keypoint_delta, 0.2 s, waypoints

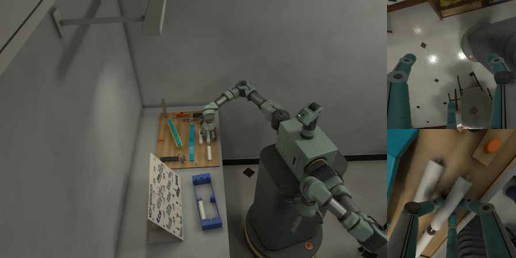R 19 1593 1510, 0 100 0, 100 0 2, 27, tips 0 -24 146, 16 11 145, -16 12 145. L 407 1294 701, 0 100 0, -31 0 95, 142, tips 0 82 147, 71 -41 147, -71 -41 147. Base. Camera 1624, -4 71 71, 100 6 0

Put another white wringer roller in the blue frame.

R500481500515501499484501499t500511496i494493496m506493496 L500500500500500500500500500
